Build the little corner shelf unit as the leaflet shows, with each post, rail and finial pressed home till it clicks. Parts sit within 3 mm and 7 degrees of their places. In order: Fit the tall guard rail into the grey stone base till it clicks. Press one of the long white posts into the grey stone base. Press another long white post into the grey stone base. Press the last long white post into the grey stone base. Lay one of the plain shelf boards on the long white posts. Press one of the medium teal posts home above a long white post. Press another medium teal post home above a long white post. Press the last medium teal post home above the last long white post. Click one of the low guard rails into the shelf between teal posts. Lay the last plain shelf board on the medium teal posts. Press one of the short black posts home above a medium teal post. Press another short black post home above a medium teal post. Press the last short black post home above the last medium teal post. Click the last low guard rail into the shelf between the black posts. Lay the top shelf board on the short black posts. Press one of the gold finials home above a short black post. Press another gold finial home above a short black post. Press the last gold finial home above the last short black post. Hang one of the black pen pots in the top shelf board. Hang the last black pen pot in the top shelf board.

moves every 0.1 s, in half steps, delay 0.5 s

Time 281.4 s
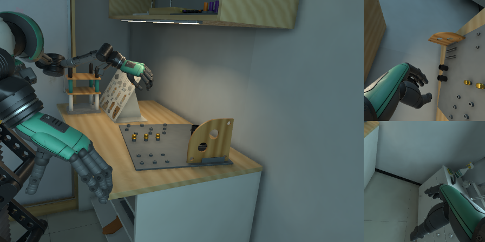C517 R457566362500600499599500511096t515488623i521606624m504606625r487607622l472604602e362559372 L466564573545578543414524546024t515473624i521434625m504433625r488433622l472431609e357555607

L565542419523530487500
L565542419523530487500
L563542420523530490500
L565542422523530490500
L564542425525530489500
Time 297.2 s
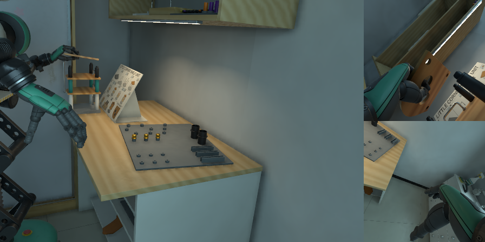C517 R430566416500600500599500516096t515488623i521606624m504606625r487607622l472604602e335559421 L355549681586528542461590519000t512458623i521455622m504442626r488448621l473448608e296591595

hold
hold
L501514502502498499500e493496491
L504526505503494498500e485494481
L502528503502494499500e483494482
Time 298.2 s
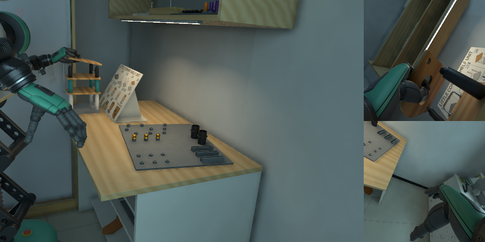C517 R430566416500600500599500516096t515488623i521606624m504606625r487607622l472604602e335559421 L356554681577531556451585519000t512458623i521455622m503442626r488449620l473448608e288589588

L498524501e485496494
L500524500m502520489e483496495
L501520502m501517493r501505498
Lt508469483i501509495m501519493
Lt509470484r501507497
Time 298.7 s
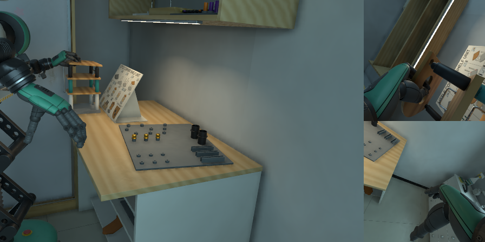C517 R430566416500600500599500516096t515488623i521606624m504606625r487607622l472604602e335559421 L356558680577530556452586520000t512458623i520455622m503440626r488449621l473448608e285588586

Lt510471484m502521492
hold
L504508505497500505500
L505498506495498507500r502507497e473490511
L508488507495498507500e462484517
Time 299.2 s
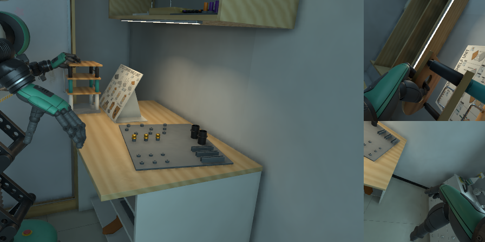C517 R430566415500600500599500516096t515488623i521606624m504606625r487607622l472604602e335559421 L356559680577529556453586520000t510455622i519455622m503436627r487446622l473448608e283588586

L507480505494500505500e461482521
L504476502e465482520
L500476500e467484516
L502480499m502518492r501505498e476488511
hold
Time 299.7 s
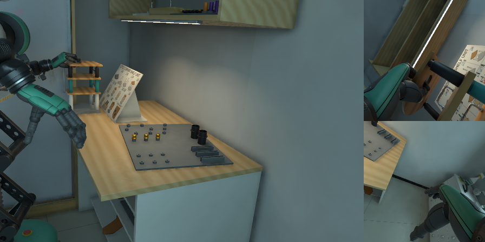C517 R430566416500600500599500516096t515488623i521606624m504606625r487607622l472604602e335559421 L356558681576532556451585519000t511456623i520456622m503437627r487447622l473448608e280586587

L500496500
hold
hold
L494496499496504501500t510469483
L490496500491506502500
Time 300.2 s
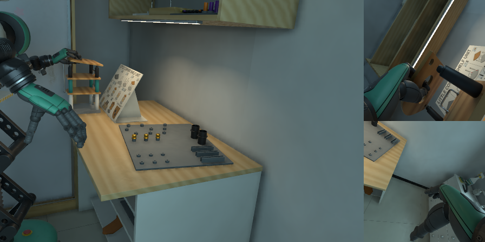C517 R430566416500600500599500516096t515488623i521606624m504606625r487607622l472604602e335559421 L357554681576534556450585517000t511457623i520456622m504439627r487447622l473448608e273583591

L488500502492506503500
L491506502496504501500
L496510501
L500512500
L500516500
L500518500
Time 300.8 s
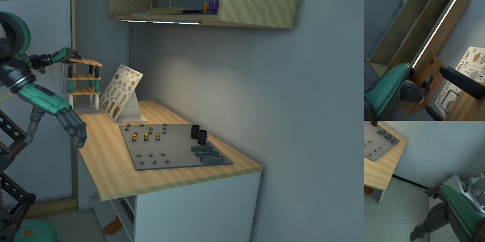C517 R430566416500600500599500516096t515488623i521606624m504606625r487607622l472604602e335559421 L355554681577537552449585515000t511457623i520456622m504439627r487447622l473448608e271582593

L498520501
L498522501t511469482
L500524503e490496497
L501524502t511470483m502522490e483490501
hold
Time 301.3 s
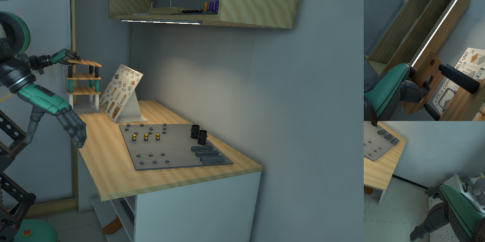C517 R430566416500600500599500516096t515488623i521606624m504606625r487607622l472604602e335559421 L355556681578537551450585516000t511457623i520456621m503438628r487447622l473448608e273583591

L501516504t511472484
hold
Lt511472485
hold
L504510505493502508500
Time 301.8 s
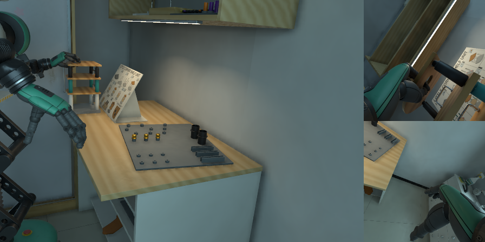C517 R430566415500600500599500516096t515488623i521606624m504606625r487607622l472604602e335559421 L354559680579534552452586517000t511455622i520456622m503435628r487444623l473448608e273583590

L505500506493504511500
L507490505492504512500
L505484503m502525489
L504480502m501524489
L503480500t511471484m499523489
L503482498i500508496m498523489
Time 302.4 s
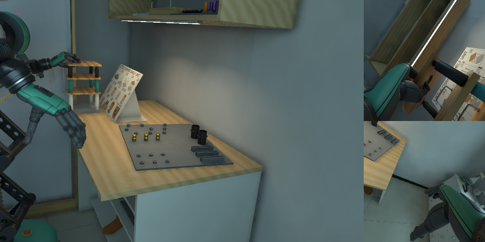C517 R430566415500600500599500516096t515488623i521606624m504606625r487607622l472604602e335559421 L354559681578536551451585516000t511456622i520456622m503435628r487444623l473448608e272582591

L502490499498502504500m502520491
L499496498
hold
hold
L497496500500494500500
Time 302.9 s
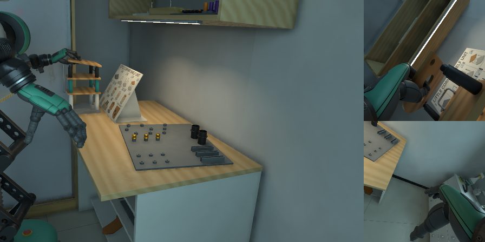C517 R430566416500600500599500516096t515488623i521606624m504606625r487607622l472604602e335559421 L355554681577540549448584514000t512456623i519456621m504438627r487446622l473448608e268580595

L495494497501488502500
L493498495501488502500
L496504495500492500500
L499508498
L500512500
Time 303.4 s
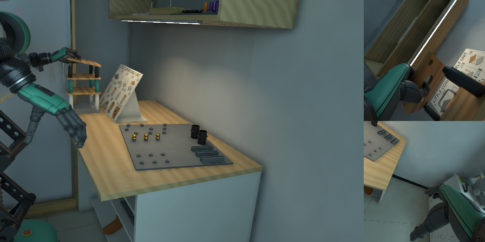C517 R430566416500600500599500516096t515488623i521606624m504606625r487607622l472604602e335559421 L355554681577541549447583514000t510457623i518456621m503439627r487446622l473448608e267579595

L498516501r500504498
L498516501e504502492
L499518498e498498494
L500520500e493494495
L498522501e492494496
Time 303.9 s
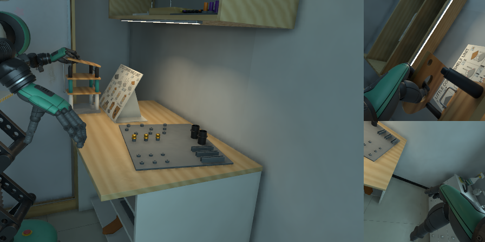C517 R430566416500600500599500516096t515488623i521606624m504606625r487607622l472604602e335559421 L354555681573541554445583511000t510457623i518457621m503439627r487447622l473448608e267579591

L500518503i501507496m503521490e489492499
L500516503t514469484e488494502
Lm503522489
Lt512471484i499505497m503523489
hold
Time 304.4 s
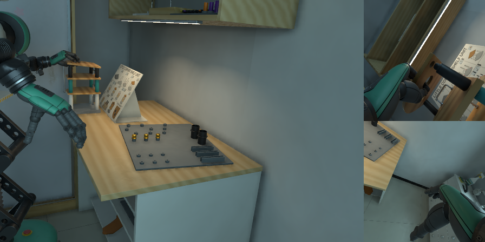C517 R430566416500600500599500516096t515488623i521606624m504606625r487607622l472604602e335559421 L354558680574539555447584512000t510457623i518457621m502438628r486446622l473448608e267579589

Lt512472485i499507496m506523489
L501500504
L501492504495500507500m507524488
L502484503t509473485i497505497
L502480503495500507500
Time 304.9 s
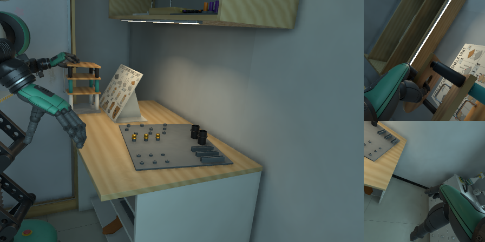C517 R430566415500600500599500516096t515488623i521606624m504606625r487607622l472604602e335559421 L354560680574539555447584513000t510456622i519456621m498437627r486445622l473448608e267579589

L502478503t508473485i497506496
L501476502i498508495
L501478502
L500478500498500501500
L502484499
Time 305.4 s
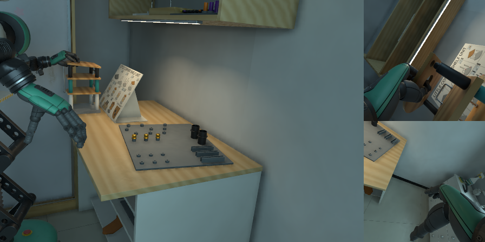C517 R430566416500600500599500516096t515488623i521606624m504606625r487607622l472604602e335559421 L354557681573541554445583511000t513455622i522456621m499439627r486446622l473448608e264577591

L502490499i501508496m506522488r501504499
hold
hold
Lt508472485m502520489
L500500497502500499500
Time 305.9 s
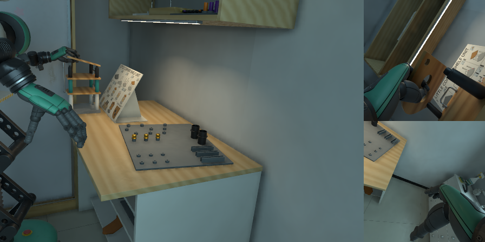C517 R430566416500600500599500516096t515488623i521606624m504606625r487607622l472604602e335559421 L354552681572543554444582510000t510456622i518456621m499440627r486446622l473448608e260574595

L500502497505498496500
L502504496508494494500t507472485i497509495m501520490r501505498
L502506496509494493500e521516475
L500508497508496494500m502521489
L499512498505498496500m505522488e506504488
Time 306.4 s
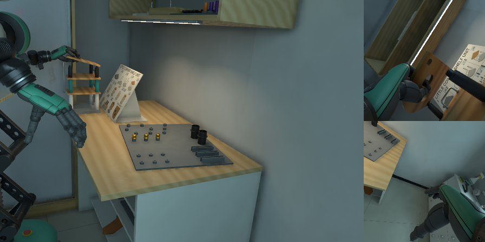C517 R430566416500600500599500516096t515488623i521606624m504606625r487607622l472604602e335559421 L354552681572543554444582510000t513456623i522456621m504439627r487447622l473448608e261574595

L500516500i499508496m503521489e498500494
L500518500i499507496m498520491e492494496
L498520501e493494498
L498522501e492494496
L498524501i498507496m499522489e490494497
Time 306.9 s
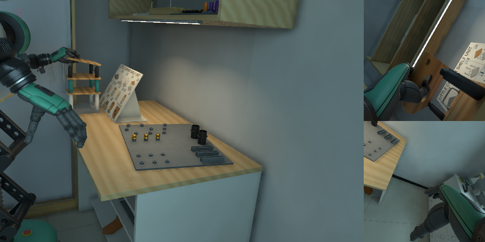C517 R430566416500600500599500516096t515488623i521606624m504606625r487607622l472604602e335559421 L354553681572536559448584513000t512457623i520457621m507438627r487447622l473448608e265578590

L498524501t507471485i498506497r501504499e489492499
L498524504e487492500
L498518504t508473486m503525487r501505498
Li498507496m504526486r502507497
Lm503526487
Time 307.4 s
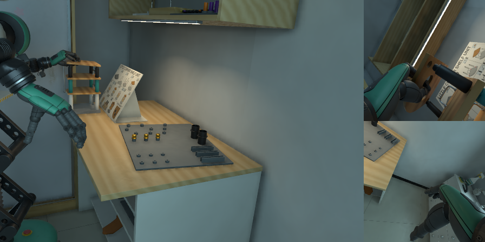C517 R430566416500600500599500516096t515488623i521606624m504606625r487607622l472604602e335559421 L354557680573534560449585514000t512456623i521457621m504437628r487447622l473448608e265578588

Lt506475487m500526489
hold
L501504504492500509500i496506496m501527487
L501492504490500510500t505476487m507526486r501508496
L502484506490500510500
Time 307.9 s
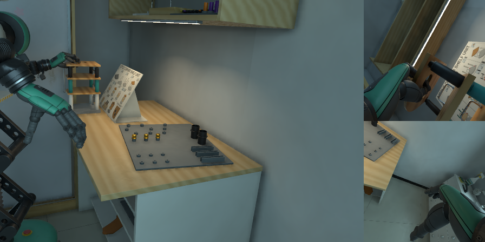C517 R430566416500600500599500516096t515488623i521606624m504606625r487607622l472604602e335559421 L354559680573532561450585515000t514454622i524457621m505434628r487445623l473448608e266578587

L505478503492502509500
L504476502493502508500t504476487i497508495m503526487
L502476499
L502482499m502524488
L500492500i500507496m501523489r502506498
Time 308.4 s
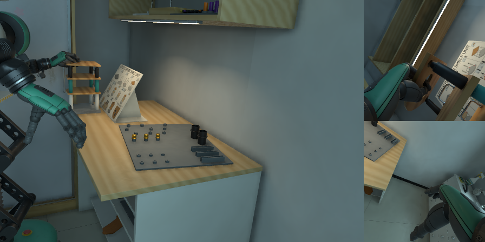C517 R430566416500600500599500516096t515488623i521606624m504606625r487607622l472604602e335559421 L354557681571536560447584512000t514454622i523457621m502437628r486446622l473448608e262575590

hold
hold
L500500500501494502500t505473486m498521490
L500500500504488499500
L500502500504488499500
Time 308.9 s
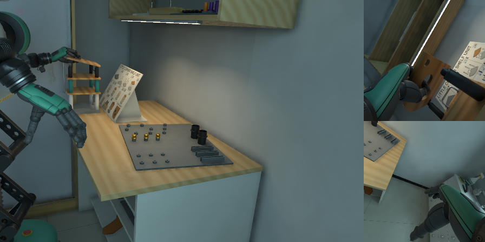C517 R430566416500600500599500516096t515488623i521606624m504606625r487607622l472604602e335559421 L355553681571539559445583511000t512456622i519457621m506437628r487446622l473448608e257571594

L500506500503490498500i498506497m502522488
L500510500
L500512500502498499500
L498516501e504504492
L498518501e498498494
